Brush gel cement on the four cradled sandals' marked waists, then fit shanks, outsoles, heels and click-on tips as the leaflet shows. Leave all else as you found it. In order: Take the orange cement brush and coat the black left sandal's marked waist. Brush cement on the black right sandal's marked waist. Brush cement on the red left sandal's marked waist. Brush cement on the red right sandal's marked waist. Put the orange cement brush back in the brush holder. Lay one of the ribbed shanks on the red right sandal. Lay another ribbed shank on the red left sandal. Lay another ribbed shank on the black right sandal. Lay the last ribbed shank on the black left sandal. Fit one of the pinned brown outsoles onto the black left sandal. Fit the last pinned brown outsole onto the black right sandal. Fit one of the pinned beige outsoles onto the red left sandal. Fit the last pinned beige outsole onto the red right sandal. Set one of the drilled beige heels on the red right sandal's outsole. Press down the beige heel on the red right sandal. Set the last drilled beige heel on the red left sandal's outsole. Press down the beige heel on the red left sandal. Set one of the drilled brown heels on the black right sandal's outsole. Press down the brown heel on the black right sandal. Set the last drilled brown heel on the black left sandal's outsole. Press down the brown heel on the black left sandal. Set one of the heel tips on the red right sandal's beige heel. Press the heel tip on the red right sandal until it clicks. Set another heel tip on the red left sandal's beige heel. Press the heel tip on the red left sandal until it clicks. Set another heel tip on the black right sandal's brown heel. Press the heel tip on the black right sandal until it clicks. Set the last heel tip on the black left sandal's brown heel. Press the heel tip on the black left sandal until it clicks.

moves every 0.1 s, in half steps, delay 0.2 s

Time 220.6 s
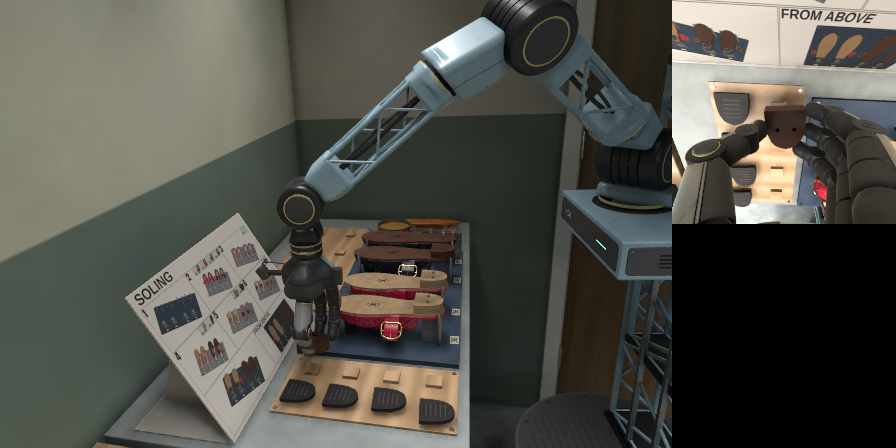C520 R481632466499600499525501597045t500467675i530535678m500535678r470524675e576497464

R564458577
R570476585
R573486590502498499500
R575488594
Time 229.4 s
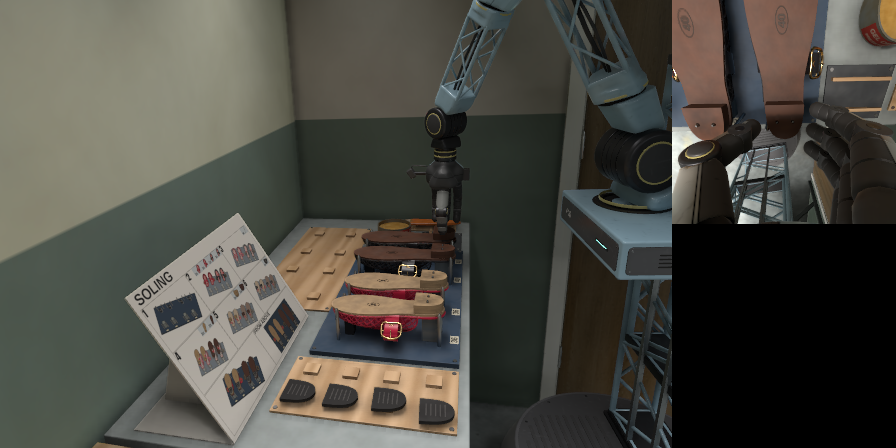C520 R567622583500600504530496595056t500459676i530539679m500538678r470538678e604458526

R495500503t500513500i500488500m500488500r500488500
R496500505497496499500t500502500i500498500m500499500r500499500
R495500503497496499500t500511496i500493498m500494498r500494498
R495500503t500502500i500497500m500498500r500499500
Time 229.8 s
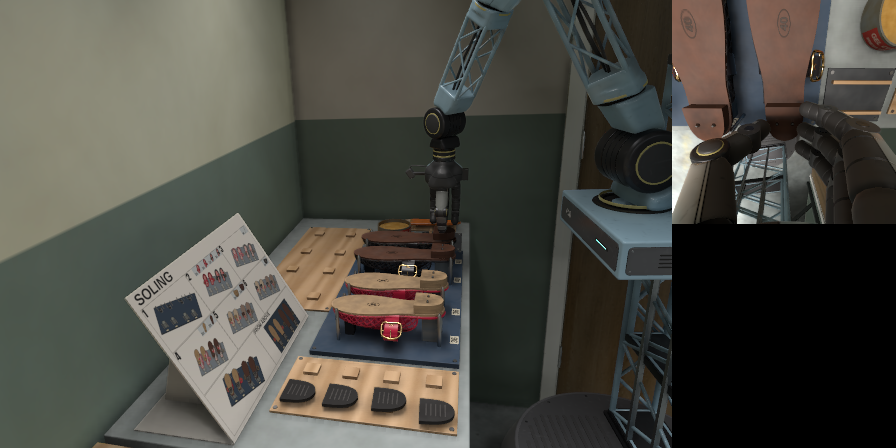C520 R566622584500600503528497596029t500472676i530525679m500525678r470525678e603459527

R495500503498496501500t500505500i500494500m500495500r500496500
R495500503498496501500m500496500r500497501
R495500503498496501500t500506498i500496499r500497499
R495502503498496501500t500519493i500490496m500490497r500490497
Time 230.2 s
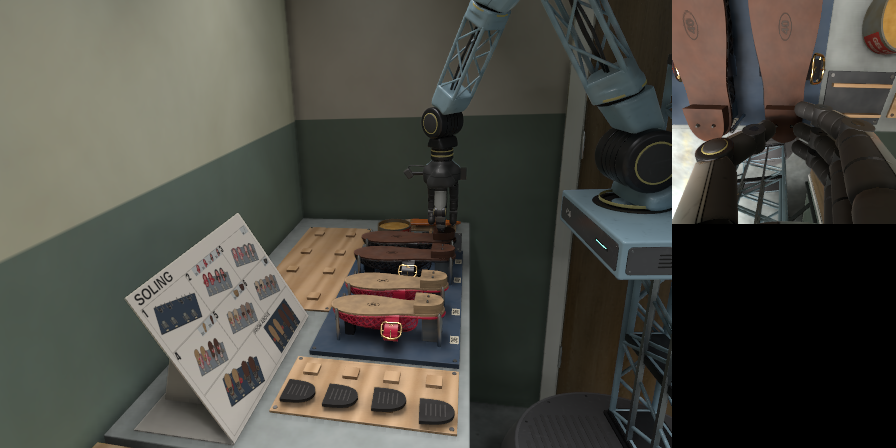C520 R565622584500600502525498597022t500477676i530521678m500522678r470522678e603459528

R496506502t500500501i500499500m500501500r500500501
R496514502497498499500t500506498i500497499m500497499r500497499
R498522501t500491504i500505502m500504502r500503502
R500528500m500502501e475516509
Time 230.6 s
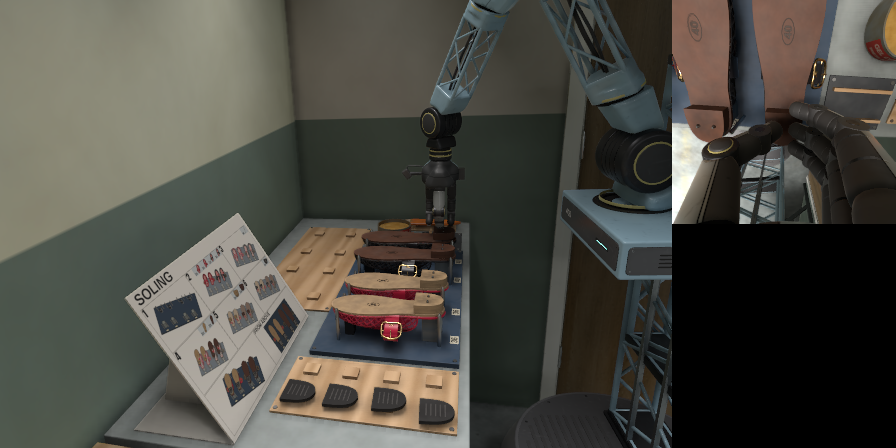C520 R564623585500600501523500597008t500486673i530515677m500517677r470517677e601460529

R499534498r500503502e473516510
R499538498t500493502m500505502r500505502e474518514
R500540500t500492502m500505502r500505502e473518517
R501538497t500491503m500506503
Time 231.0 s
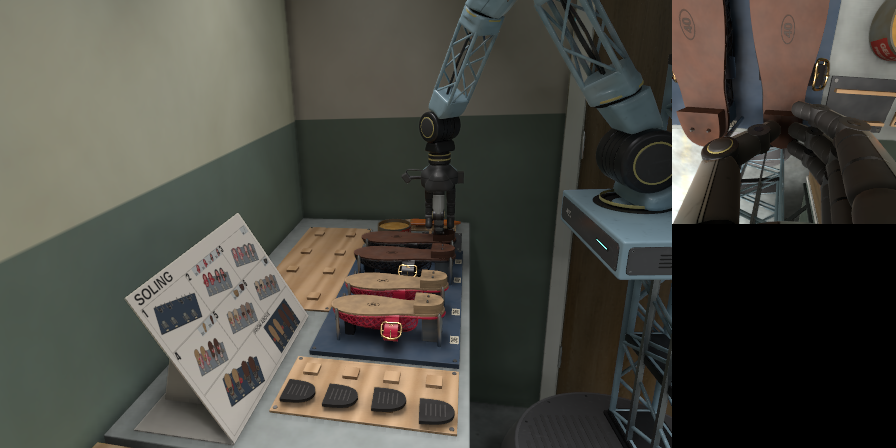C520 R564626585500600500523500597010t500484674i530519678m500517676r470517677e598461531

R501536497t500490504m500507504r500507504
Rt500492504m500507504r500506503
Rt500498502i500498499m500503502r500503502
Rt500503500i500496498m500501501r500500501
R501534497t500500501i500499499m500504502r500503502
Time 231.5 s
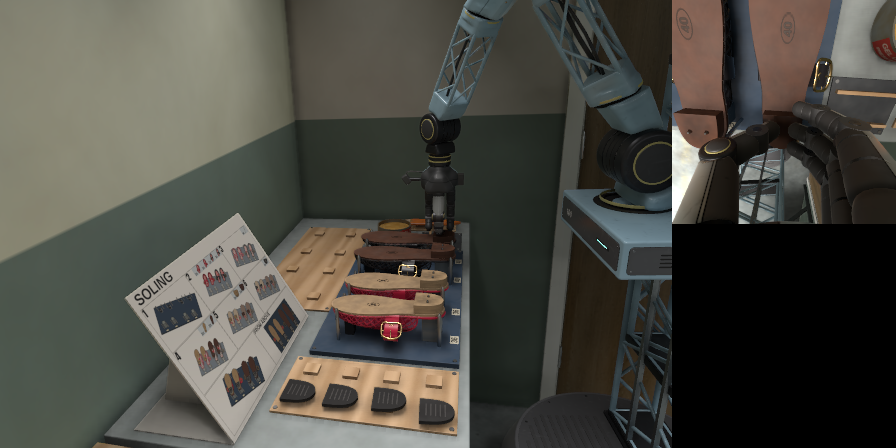C520 R564627585500600500523500597010t500482673i530519678m500516675r470516676e598462531

R501532497t500486503i500513501m500516503r500515503
R501524497t500471504i500528502m500524504r500523504
R502510499t500465503i500530501m500533503r500532503
R501490497t500460504m500537504r500536503
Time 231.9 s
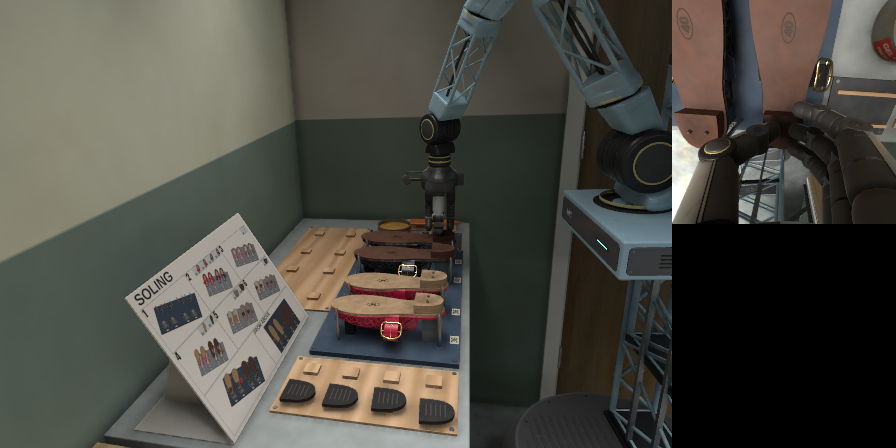C520 R564627585500600500523500597012t500482671i530528678m500518674r470518675e598462531

R499474494t500463501m500536502r500536501
R491456480t500485500m500514500r500513500
R487456459t500499500i500502500m500500499r500501500
R476470434t500506500m500494500r500495500
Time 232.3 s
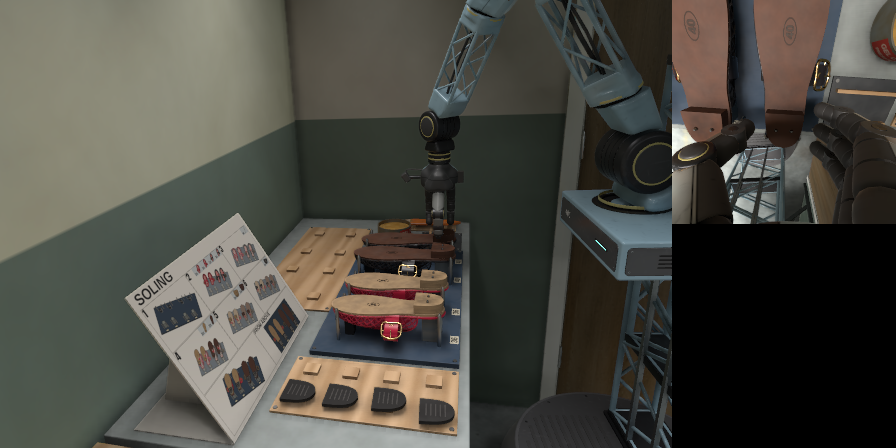C520 R564622583500600500523500597091t500442675i530548678m500556678r470555678e602459527

R469486412m500494500r500495500
R465494396t500503500
R464498390500500500500
R461498389
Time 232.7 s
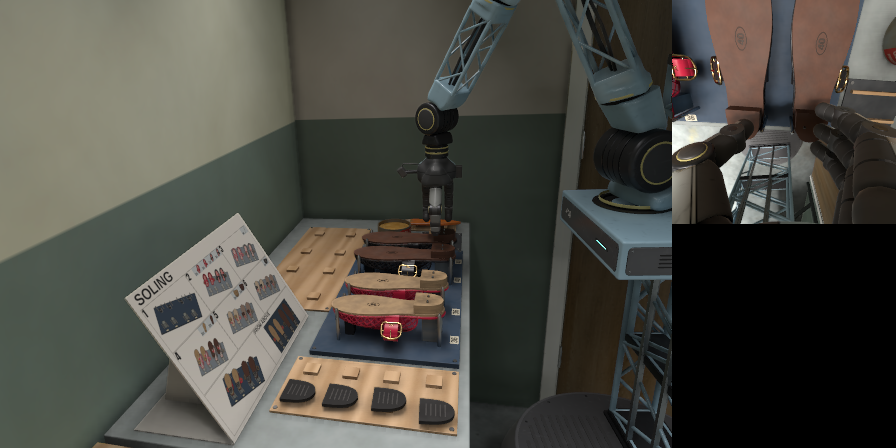C520 R558618567500600500523500597080t500447675i530549678m500550678r470550678e607456518

R461500389500500500500
R461500389
R464500390500498500500
R464500390
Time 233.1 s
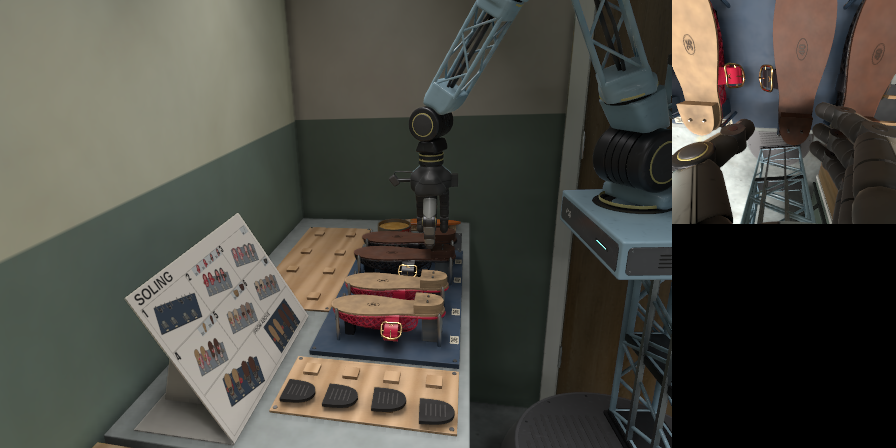C520 R550618545500600501523499597079t500448675i530549678m500550678r470550678e609456507

R462500391
R459500390
R462500391500500500500
R462500391e499516439
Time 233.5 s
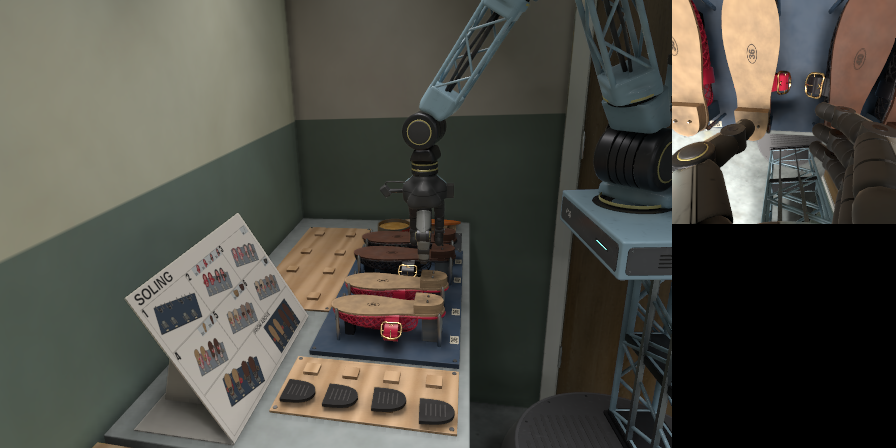C520 R543617522500600501523499597079t500448675i530549678m500550678r470550678e610458497

R461500389
R461500389
R462500391501498502500
R462500391
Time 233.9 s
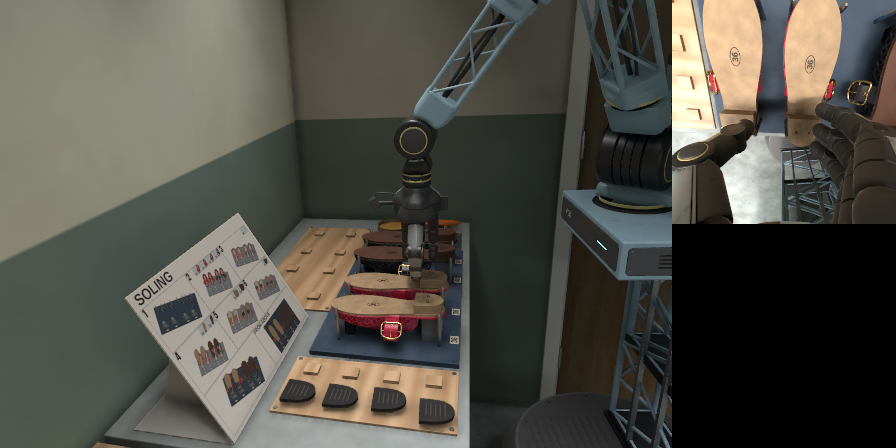C520 R535617500501600502523498597079t500448675i530549678m500550678r470550678e610462484

R463500388
R462502391500500500500
R463506393
R463516393
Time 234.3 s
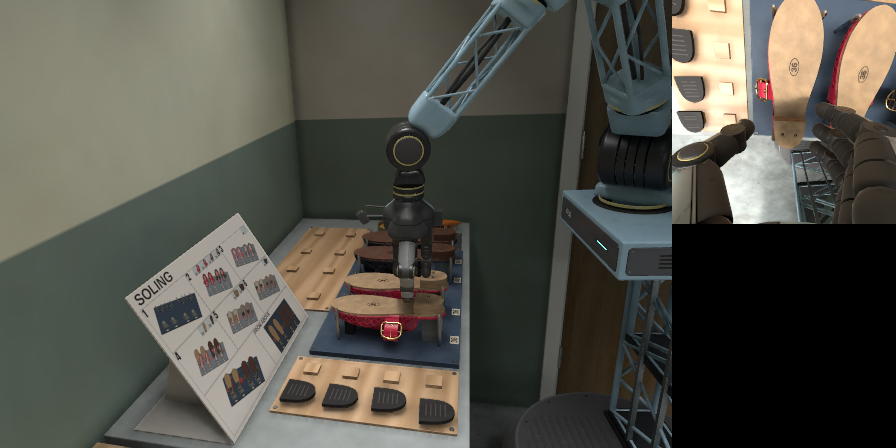C520 R528617478500600503522497598079t500448675i530549678m500550678r470550678e609466473

R465528396
R465540401
R465550405
R467558409
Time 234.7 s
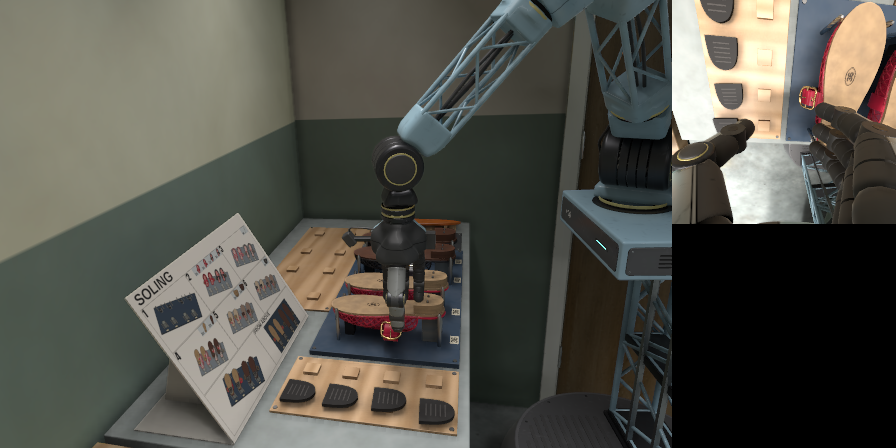C520 R520622457501600503522497598079t500448675i530549678m500550678r470550678e605475461

R470564414
R475560427
R481550444
R488534465
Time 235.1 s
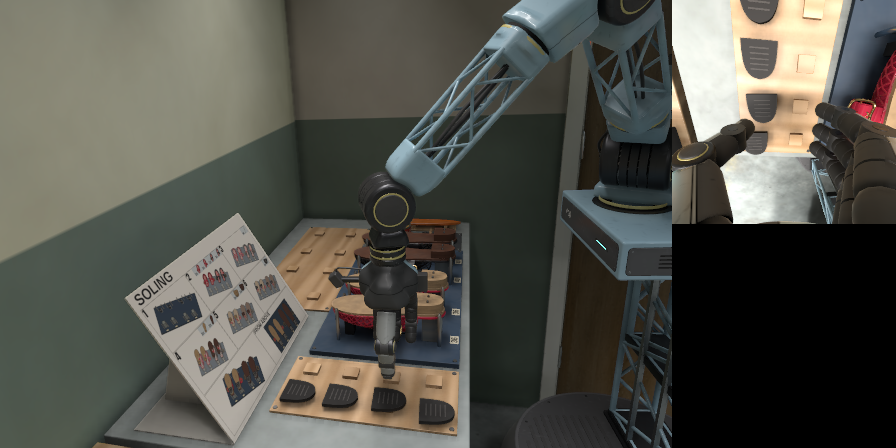C520 R514634439501600503522497598079t500448675i530549678m500550678r470550678e598487450

R493518483
R497508495
hold
hold
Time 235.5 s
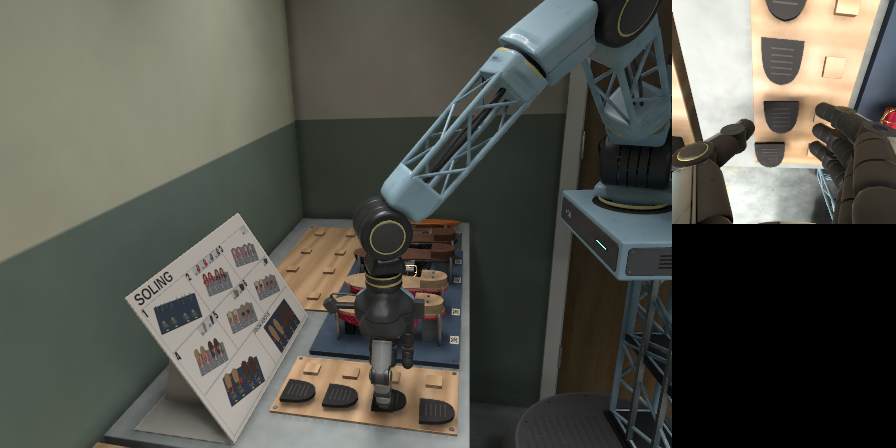C520 R513639434501600503522497598079t500448675i530549678m500550678r470550678e596492447

hold
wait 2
R501502502t500504500i500497500m500496500r500496500
R501506502500498500500t500505500i500495500m500495500r500495500
R502516499500496500500m500495500r500495500
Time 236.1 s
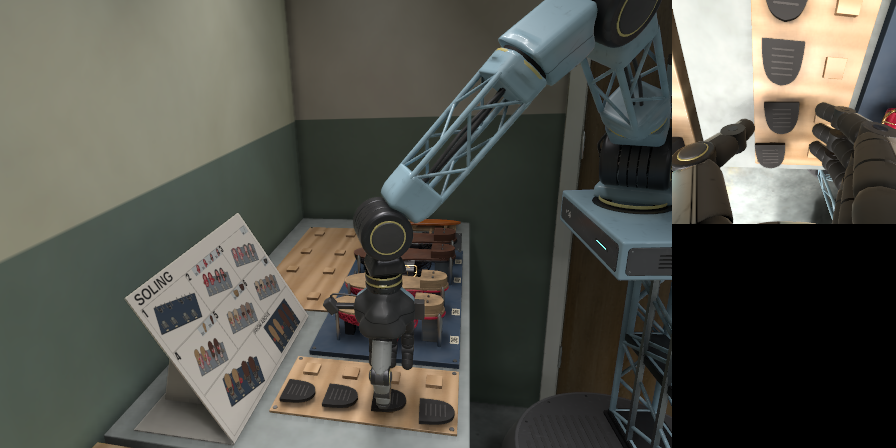C520 R513639435500600502522498598078t500448675i530549678m500549678r470549678e596492447

R503526496500496500500t500505500i500495500m500495500r500495500
R503534496500496500500t500505500i500495500m500495500r500495500
R502536499500496500500t500505500
R502532499t500503500i500499500m500499500r500499500
